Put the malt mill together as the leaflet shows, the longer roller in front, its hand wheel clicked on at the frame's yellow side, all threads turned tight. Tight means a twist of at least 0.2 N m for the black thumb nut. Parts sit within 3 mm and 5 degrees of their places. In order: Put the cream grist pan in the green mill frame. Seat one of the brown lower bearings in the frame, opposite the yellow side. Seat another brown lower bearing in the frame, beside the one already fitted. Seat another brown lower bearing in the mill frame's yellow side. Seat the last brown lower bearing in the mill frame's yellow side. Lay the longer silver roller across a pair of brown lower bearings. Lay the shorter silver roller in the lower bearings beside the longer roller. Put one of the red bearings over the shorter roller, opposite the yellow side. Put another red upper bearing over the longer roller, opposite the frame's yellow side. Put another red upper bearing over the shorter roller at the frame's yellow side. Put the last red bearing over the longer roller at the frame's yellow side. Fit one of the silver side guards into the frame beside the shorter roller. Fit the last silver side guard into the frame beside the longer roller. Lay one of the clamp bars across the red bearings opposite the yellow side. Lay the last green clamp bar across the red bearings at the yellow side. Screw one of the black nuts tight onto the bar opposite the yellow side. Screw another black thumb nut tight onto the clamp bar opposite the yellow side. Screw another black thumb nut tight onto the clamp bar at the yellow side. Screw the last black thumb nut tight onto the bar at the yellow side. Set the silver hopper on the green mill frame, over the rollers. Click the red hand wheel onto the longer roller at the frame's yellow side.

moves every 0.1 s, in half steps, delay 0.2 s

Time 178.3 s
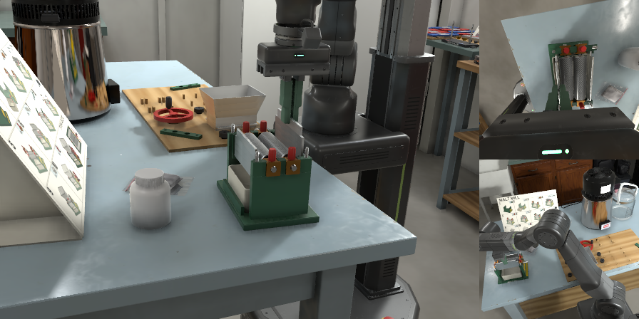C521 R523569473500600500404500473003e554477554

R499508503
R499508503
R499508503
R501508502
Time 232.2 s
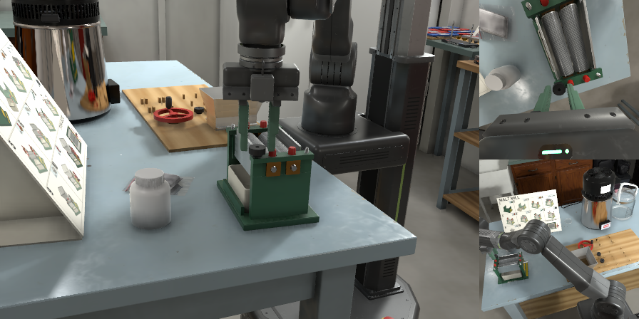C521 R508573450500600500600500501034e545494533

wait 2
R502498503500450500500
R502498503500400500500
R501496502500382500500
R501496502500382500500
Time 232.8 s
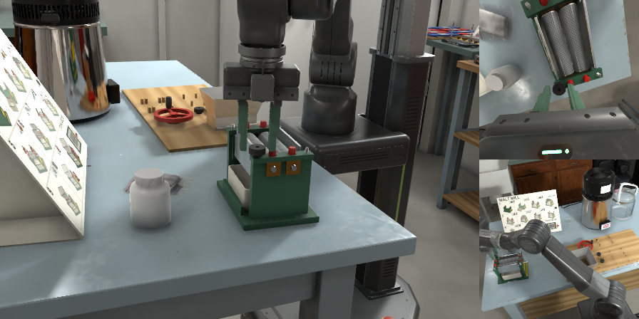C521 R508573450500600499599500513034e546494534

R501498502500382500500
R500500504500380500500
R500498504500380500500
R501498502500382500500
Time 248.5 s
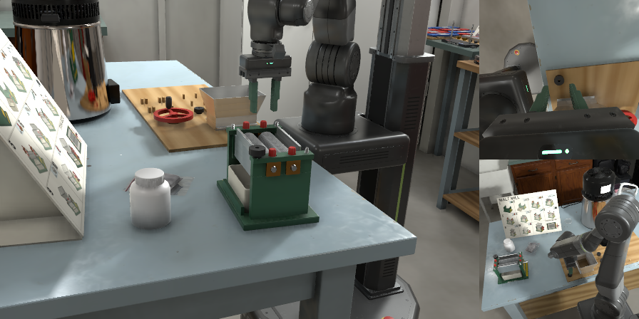C521 R516590559500600500407500464040e559461601

hold
hold
hold
hold
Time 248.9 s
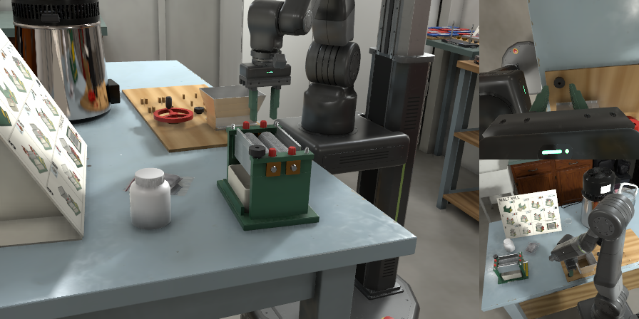C521 R516594559500600500407500463040e557462597

hold
R499500498
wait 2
R500500500
hold
R500502500
R500516500
R501530502
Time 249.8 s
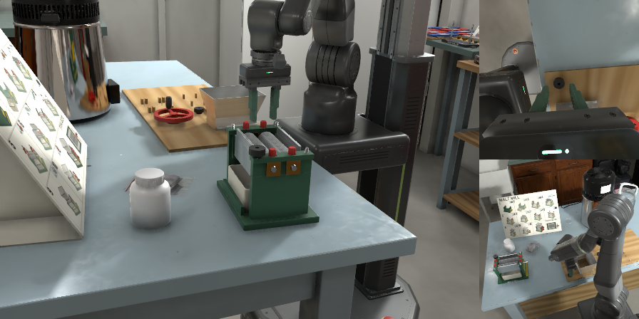C521 R516594559500600500407500463040e557462597

R501534502
R501530502
R500518500
R498506501500500500460
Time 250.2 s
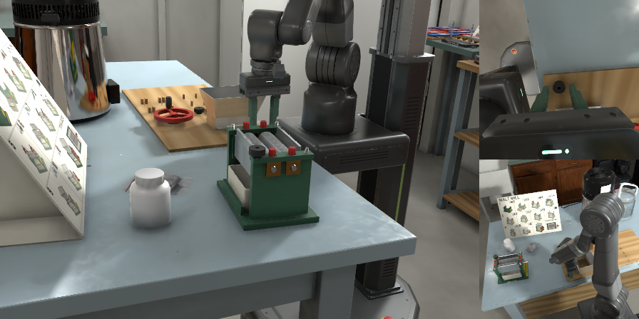C521 R516600559500600500407500463040e554463591

hold
hold
hold
R500496500
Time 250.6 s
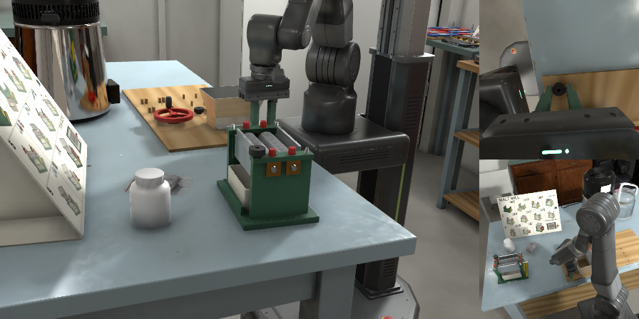C521 R516602559500600500407500463026e552463589

R501482502
R502464499500498500500
R501440490500486500500
R502424476500470500500
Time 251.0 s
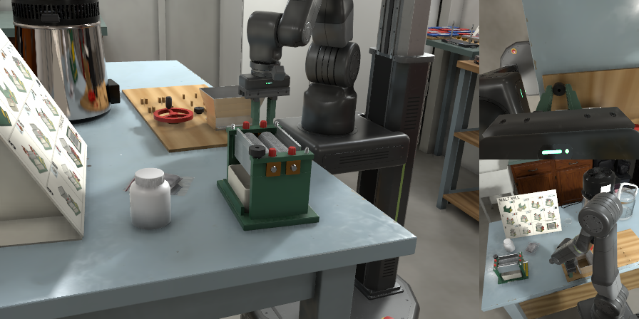C521 R516599559500600500407500463026e553463590

R507426448500458500500
R510436421500448500500
R511452402500440500500
R511466397500438500500
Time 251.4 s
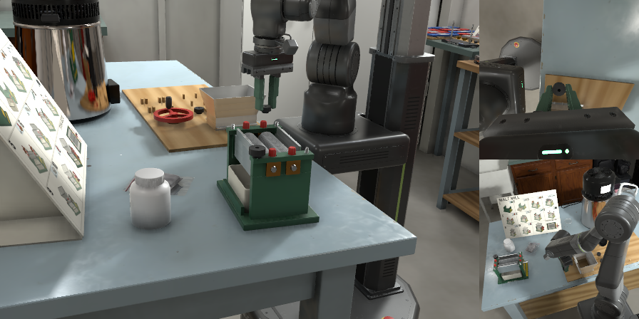C521 R517584550500600500419500441026e560461601

R512476395499436498500
R513478392499432498500
R513478392499430498500
R514476394500430500500
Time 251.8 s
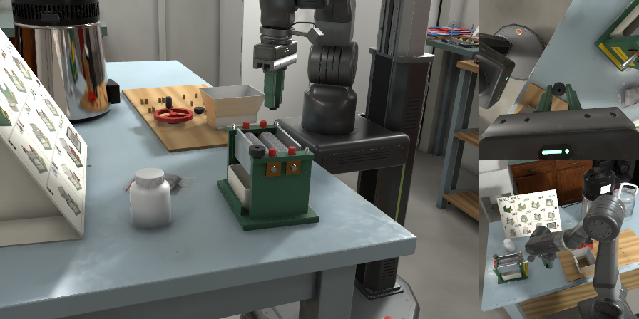C521 R520577528500600501456500410026e558462593

R512476395498430501500
R512476395497430499500
R512478395499430498500
R514478394499432498500
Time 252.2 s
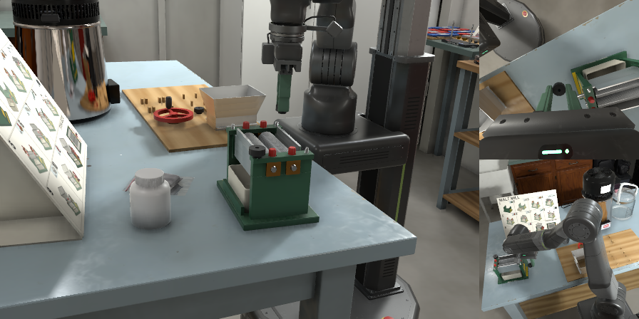C521 R523571504499600501508501400026e557465578

R514476394497434499500
R512476395498436501500
R513478396500440500500
R513484396499444498500
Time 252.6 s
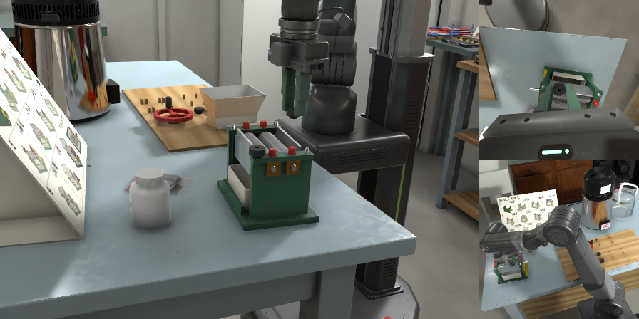C521 R526567480500600500556500417026e556472562

R511498409497454499500
R509514431498466501500
R506526462498480501500
R500528488
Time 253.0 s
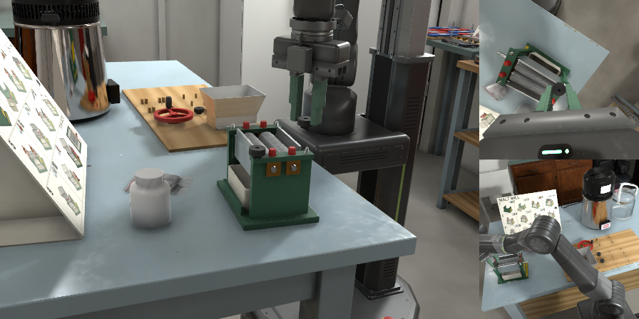C521 R528565459500600500583500444026e556481546

R499516503
hold
hold
hold
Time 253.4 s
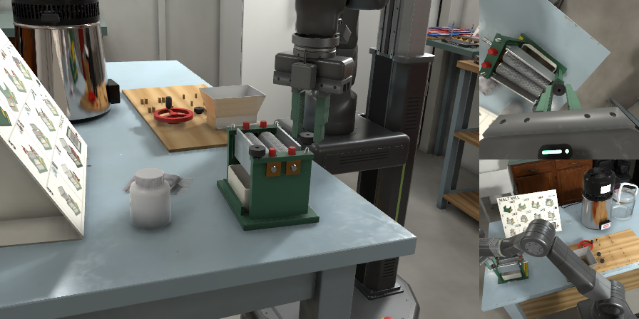C521 R528570456500600500586500449026e556485541

hold
hold
hold
R500498504
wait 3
R501502502
R500506500
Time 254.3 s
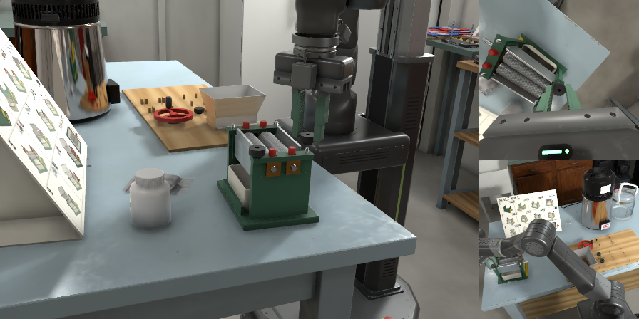C521 R528570456500600500586500449026e556485541

R500508500
R499506503
R500502504
R501500502
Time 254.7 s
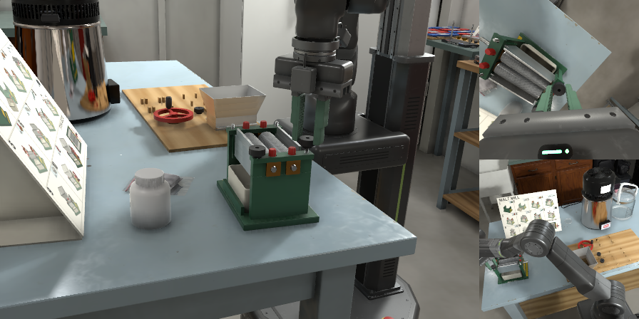C521 R528571456500600500586500449026e556486541

hold
R502498503
hold
R497498504
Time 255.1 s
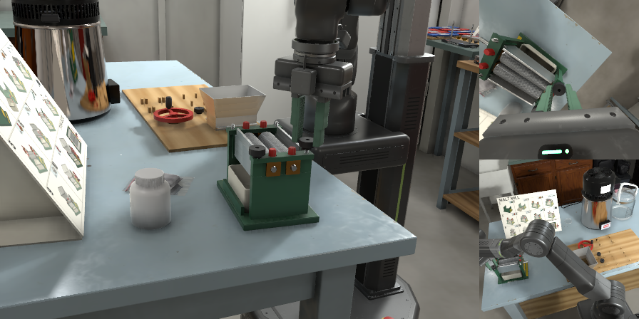C521 R528572456500600500586500449026e556486540

R498500501
R502500499
hold
R501498506
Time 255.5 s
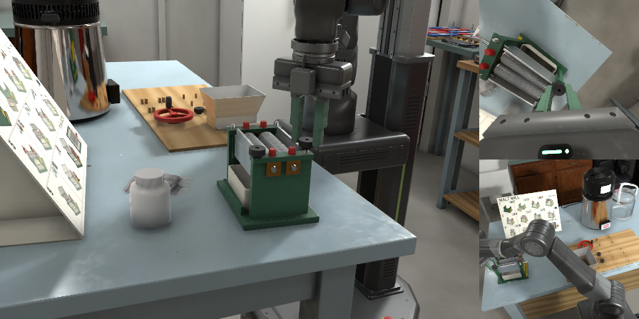C521 R528572456500600500586500449026e555486541

R501502506
R499504503
R500506500
hold
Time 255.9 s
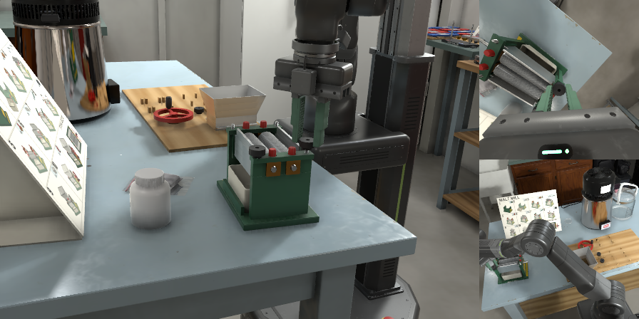C521 R529572456500600500586500449026e556485541

hold
R501500502500548500500
R501500502500596500500
R501500502500614500500
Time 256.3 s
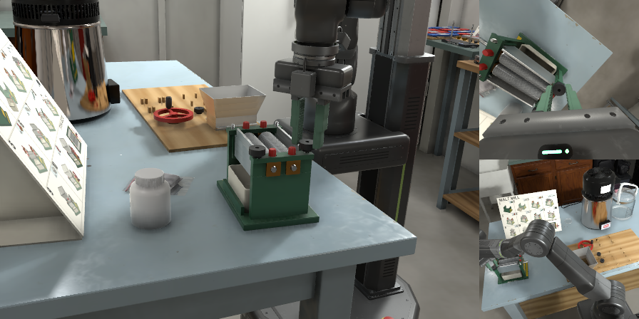C521 R528573456500600500584500445026e555486540

R501500502500616500500
R501500502500616500500
R501500502500616500500
R501500502498614501500
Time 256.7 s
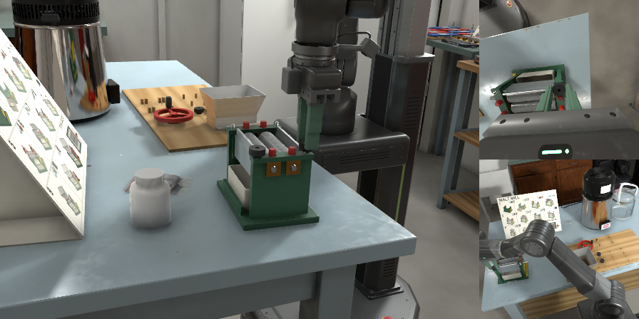C521 R528573456500600500514500401026e555486540

R501500502498614501500
R501500502499616498500
R501500502497616499500
R501500502498616501500
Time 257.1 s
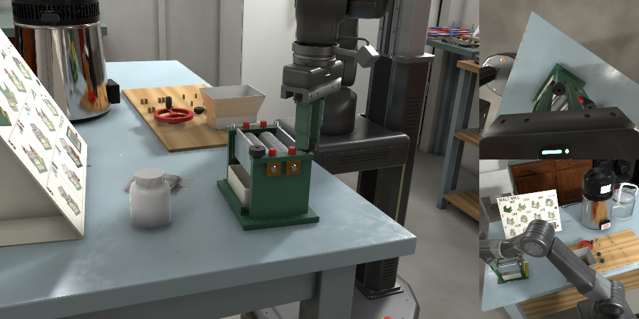C521 R528573456500600500434500425026e556486540

R501500502500616500500
R501500502500614500500
R501500502498614501500
R501500502498616501500
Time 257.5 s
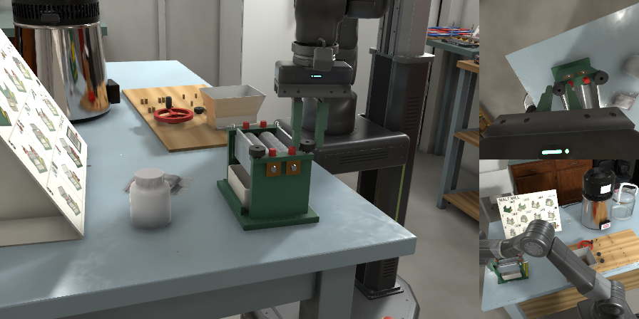C521 R528573456500600500400500502026e555486540

R501500502500616500500
R501500502500616500500
R501498502498614501500
R501498502498614501500
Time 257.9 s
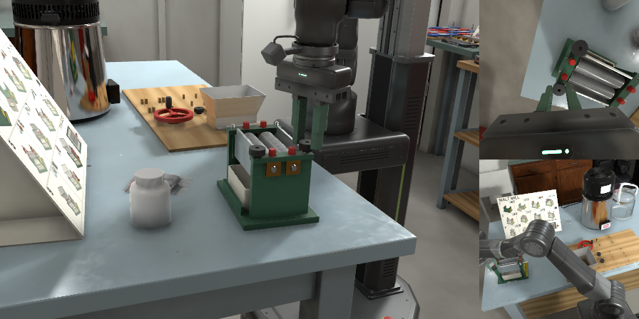C521 R528573456500600500437500578026e555486540

R501498502500616500500
R501498502500616500500
R501498502498616501500
R501498502500616500500
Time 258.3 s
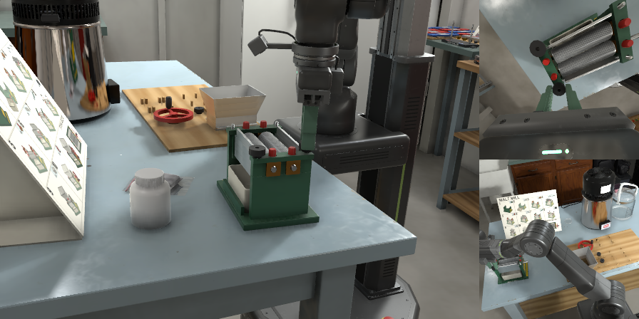C521 R528573456500600500518500598025e556486540

R501498502500614500510
R501498502498614501509
R501498502498608501500
R501498502500568500500
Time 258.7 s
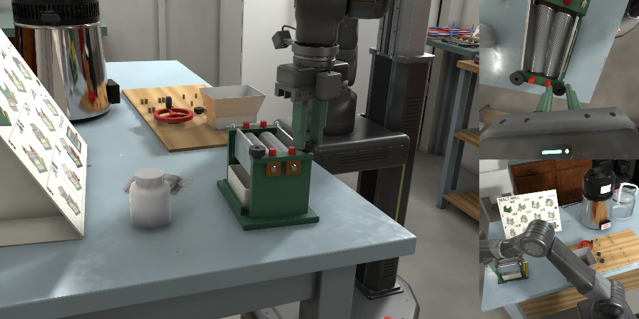C521 R528573456500600500587500550025e556486540

R499498503500524500500
hold
hold
hold
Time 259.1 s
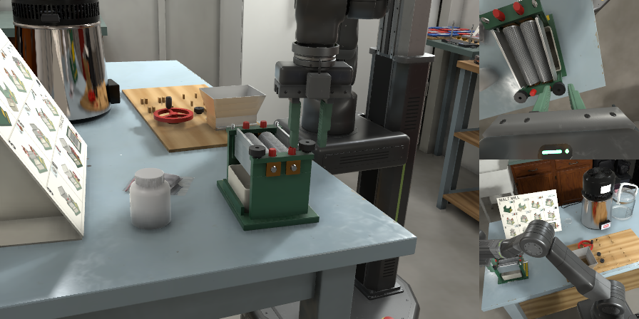C521 R529573456500600500599500511034e556486540

hold
R501498502500450500500
R501498502500400500500
R501498502500382500500
R500498504500382500500
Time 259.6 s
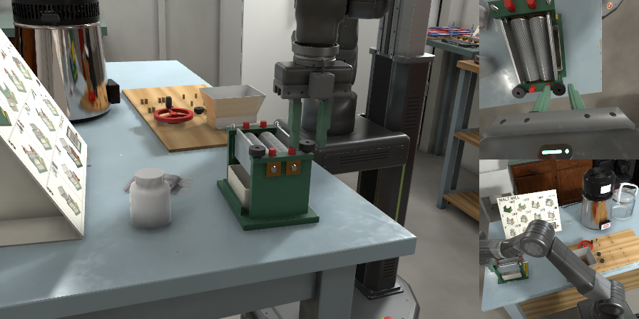C521 R529573456500600500593500536034e556486540

R500498504500382500500
R501498502500382500500
R500500500500380500500
R501500502500380500500
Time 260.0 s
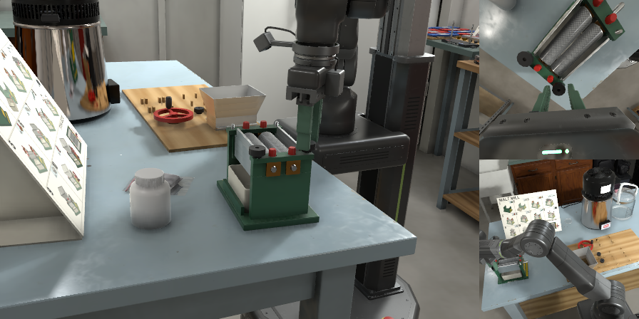C521 R529573456499600500531500595034e556486541

R499498503502382499500
R499496503502382499500
R501498502500380500500
R501498502500380500500
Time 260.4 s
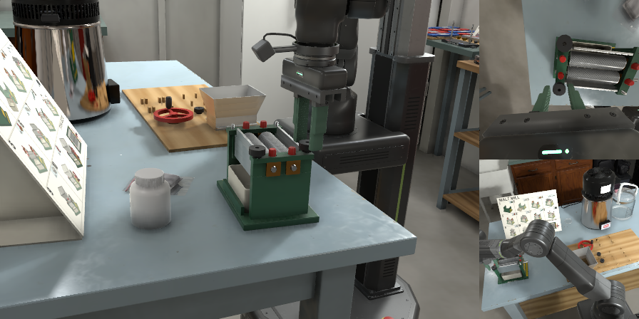C521 R528573456500600500445500584034e556486540

R501498502500382500500
R499500503500382500500
R500498504500382500500
R501498502500382500500
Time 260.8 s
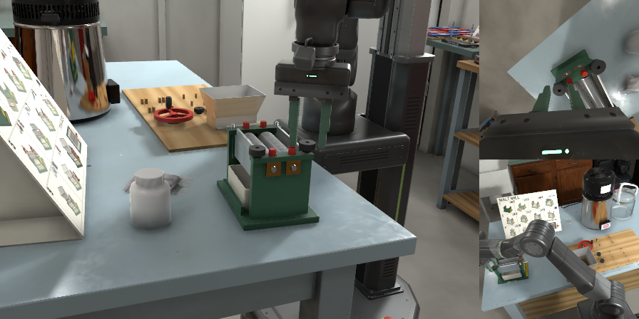C521 R529573456500600500400500510034e555486540

R501498502500380500500
R501498502500380500500
R499498503498382501500
R499498503498382501500
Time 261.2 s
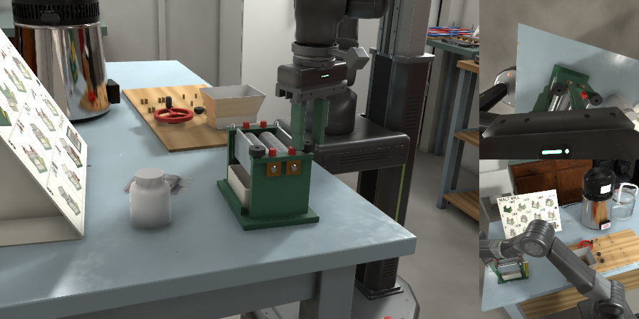C521 R529573456500600500430500428034e555486540

R501498502500380500500
R501498502500380500500
R501498502500382500500
R500498504500382500484
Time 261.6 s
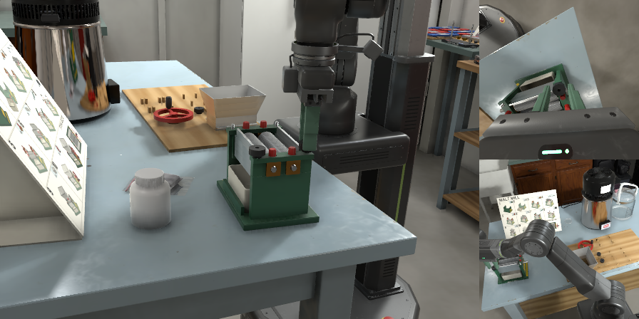C521 R529573456500600500512500401034e555486540

R501498502500382500500
R501498502500398500500
R501498502498480501500
R501498502498568501500
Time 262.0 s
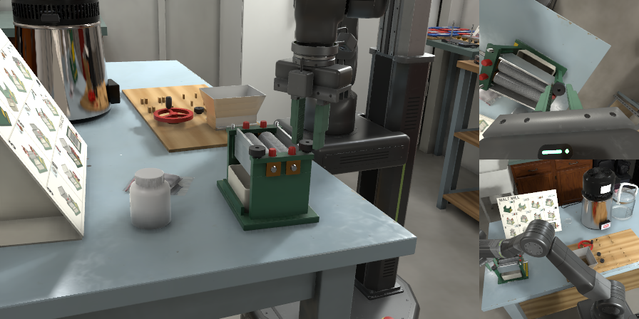C521 R528573456500600500584500446026e555486540

R501498502500610500500
R501498502500618500500
R501498502500620500490
R501498502500620500500
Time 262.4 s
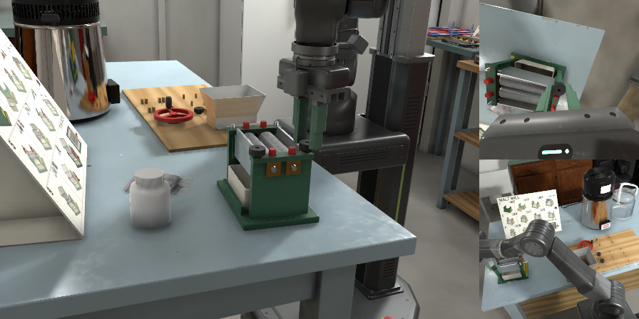C521 R528573456500600500550500413025e555486540

R501498502500620500500
R501498502500618500500
R501498502500618500500
R501498502500620500500
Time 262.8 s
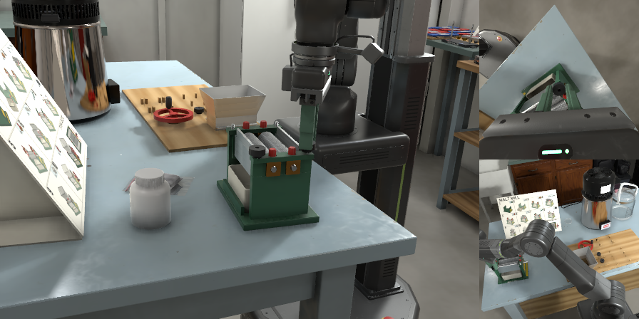C521 R528573456500600500463500407025e555486540

R501498502500620500500
R501498502500618500500
R501498502498618501500
R501498502498620501500
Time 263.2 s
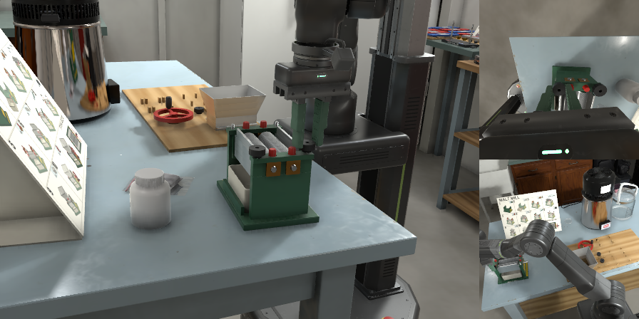C521 R528573456500600500404500471025e556486540

R501498502500620500500
R501498502500618500500
R501498502498618501500
R501498502498620501500
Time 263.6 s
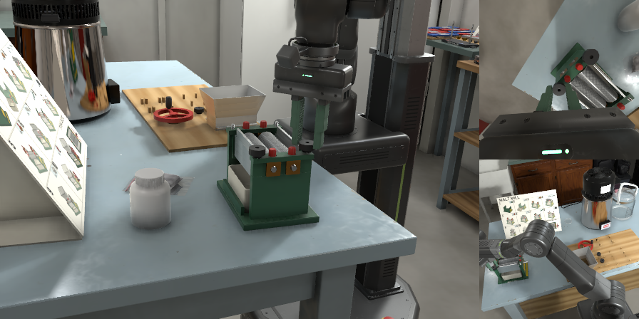C521 R528573456500600501417500556025e555486540

R501498502498620501500
R501498502500618500500
R501498502500618500500
R501498502498618501500
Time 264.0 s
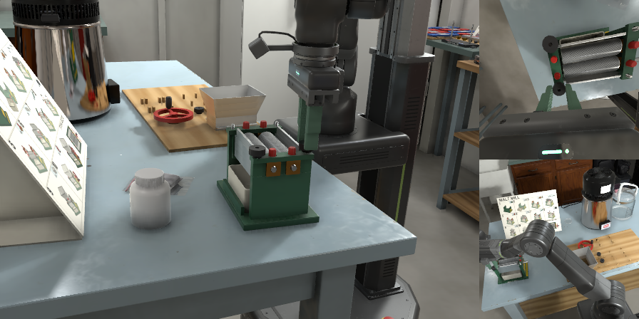C521 R528573456500600500492500600025e556486540

R501498502498620501500
R501498502498620501510
R501498502497618499509
R501498502497610499500
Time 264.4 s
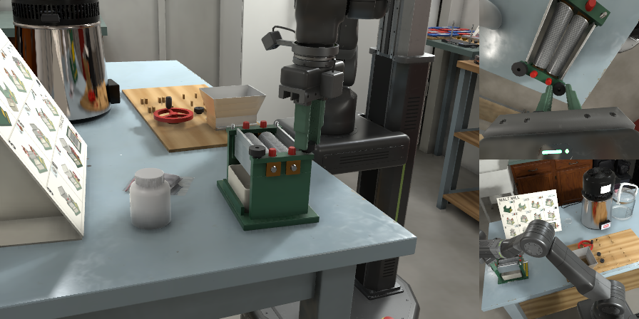C521 R528573456500600501573500569025e556486540

R501498502498570501500
R501498502500526500500
R501498502500504500500
R499500503
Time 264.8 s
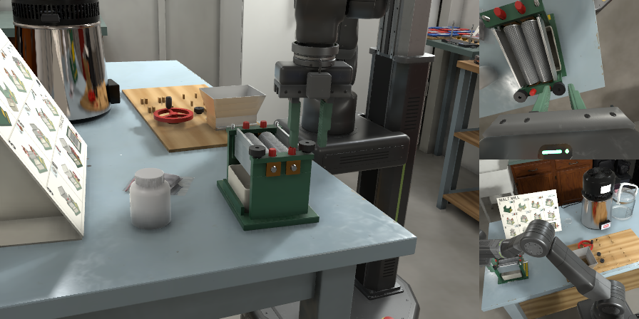C521 R529573456500600500599500512035e555486540

hold
hold
hold
R501498502500450500500
R501498502500400500500
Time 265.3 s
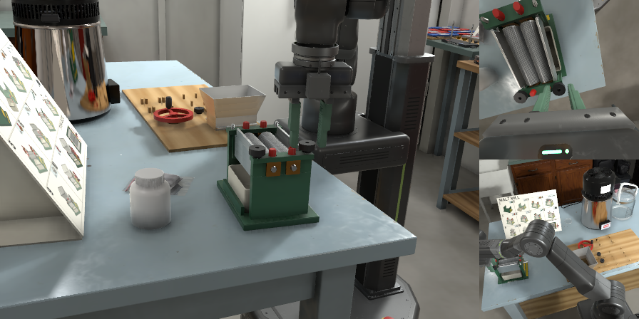C521 R529573456500600500599500511034e555486540

R499498503500382500500
R499498503500382500500
R501498502500382500500
R501498502500382500500
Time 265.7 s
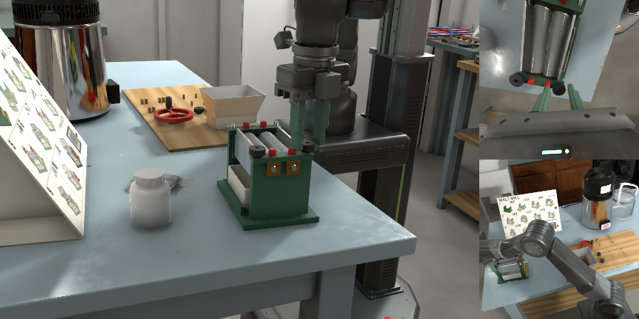C521 R529573456500600500576500564034e555486540

R501498502500380500500
R499498503500380500500
R499498503500382500500
R499498503500382500500
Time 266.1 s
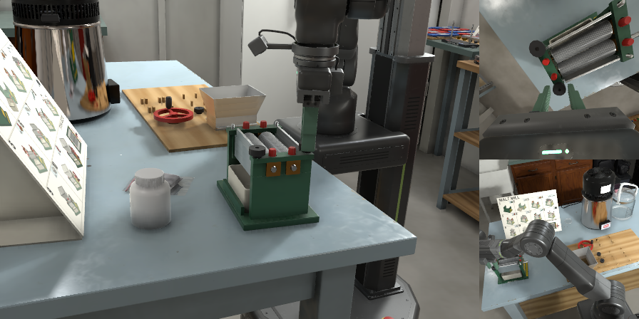C521 R529573456500600500498500600034e556486540

R502498503500382500500
R502498503500382500500
R501498502500380500500
R501498502500380500500
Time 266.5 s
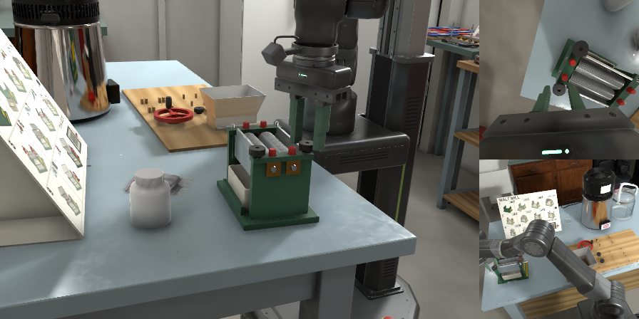C521 R528573456500600500421500561034e555486540

R499498503500382500500
R499498503500382500500
R501498502500382500500
R501498502498380501500
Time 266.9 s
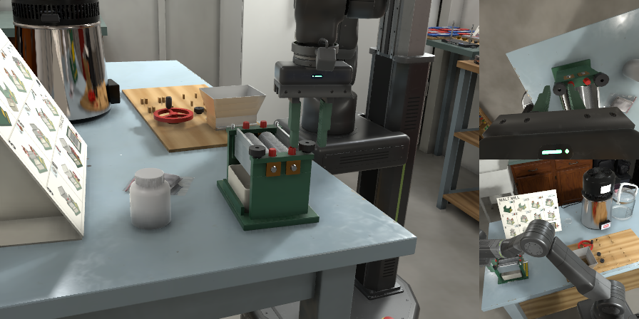C521 R529573456500600500403500476034e555486540

R501498502498380501500
R499498503501382502500
R501498502501382502500
R501498502500382500500
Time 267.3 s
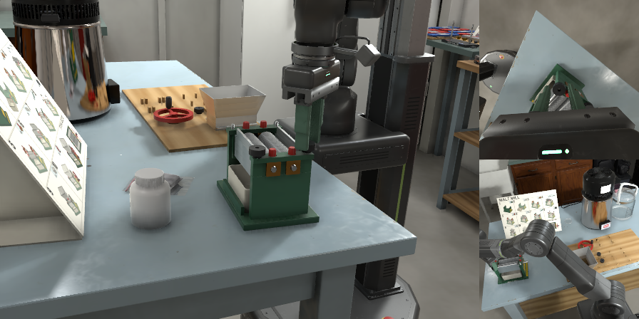C521 R529573456500600499458500409034e555486541

R499498503500382500500
R499498503500380500484
R501498502500380500500
R501498502500398500500
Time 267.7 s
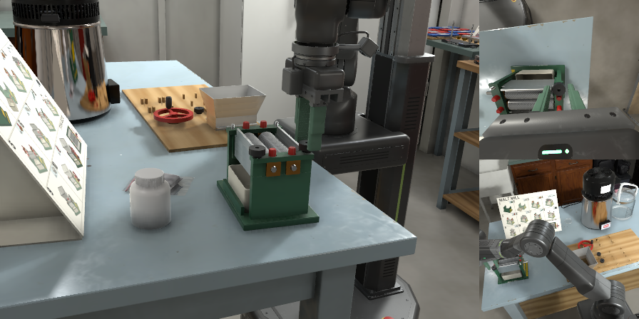C521 R528573456500600500544500410034e555486540

R501498502500480500500
R501498502499570498500
R501498502497612499500
R501498502498618501500
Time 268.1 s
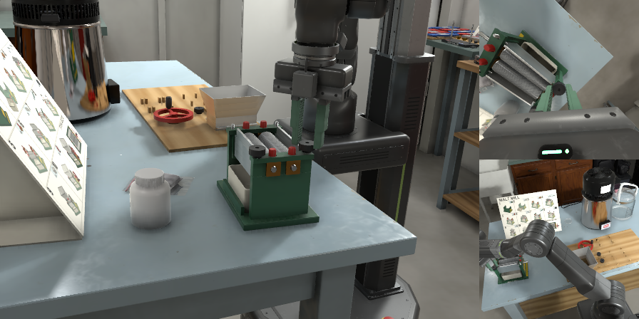C521 R528573456500600500586501450026e556486540

R501498502500618500490
R501498502499620498500
R501498502499620498500
R501498502500618500500
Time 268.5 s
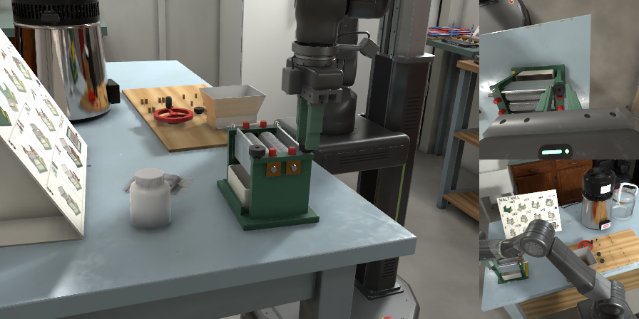C521 R528573456500600500518500402026e556486540

R501498502498618501500
R501498502498620501500
R501498502498620501500
R501498502498618501500
